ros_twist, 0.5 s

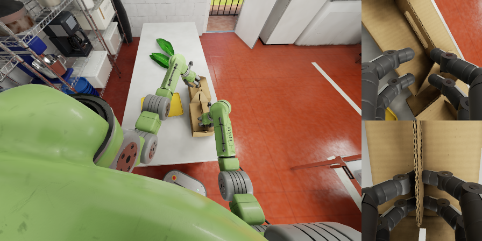R 495 49 120, 17 20 -97, 49 -86 -10, 0, tips 18 -7 143, 18 6 142, -18 6 142, -18 -6 142. L 724 215 193, 43 -33 -84, -8 -94 33, 18, tips 19 17 147, 18 -17 147, -18 -17 147, -18 17 147. Base. Camera 94 29 819, 44 21 -87, 43 -90 0

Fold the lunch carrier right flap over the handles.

right_twist: {linear: {x: 0.000, y: 0.000, z: 0.000}, angular: {x: 0.00, y: 0.00, z: 0.00}}
right_gripper: {position: 0.000}
right_thumb: {thumb_x: 0.000, thumb_y: 0.000, thumb_z: 0.000}
right_index: {index_x: 0.000, index_y: 0.000, index_z: 0.000}
right_middle: {middle_x: 0.000, middle_y: 0.000, middle_z: 0.000}
right_ring: {ring_x: 0.000, ring_y: 0.000, ring_z: 0.000}
left_twist: {linear: {x: -0.044, y: -0.030, z: -0.033}, angular: {x: 0.00, y: 0.00, z: 0.00}}
left_gripper: {position: 0.018}
left_thumb: {thumb_x: 0.000, thumb_y: 0.000, thumb_z: 0.000}
left_index: {index_x: 0.000, index_y: 0.000, index_z: 0.000}
left_middle: {middle_x: 0.000, middle_y: 0.000, middle_z: 0.000}
left_ring: {ring_x: 0.000, ring_y: 0.000, ring_z: 0.000}
cmd_vel: {linear: {x: 0.000, y: 0.000}, angular: {z: 0.000}}
